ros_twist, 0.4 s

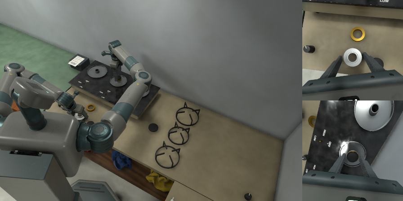R 752 -184 996, 0 0 -100, 98 -17 0, 57. L 460 32 883, 30 -6 -95, -18 -98 0, 87. Base. Camera -449 -463 2116, 66 2 -75, 7 -100 4

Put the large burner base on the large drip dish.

right_twist: {linear: {x: 0.000, y: 0.000, z: 0.000}, angular: {x: 0.00, y: 0.00, z: 0.00}}
right_gripper: {position: 0.057}
left_twist: {linear: {x: 0.001, y: 0.000, z: 0.000}, angular: {x: 0.00, y: 0.00, z: 0.00}}
left_gripper: {position: 0.047}
cmd_vel: {linear: {x: 0.000, y: 0.000}, angular: {z: 0.000}}
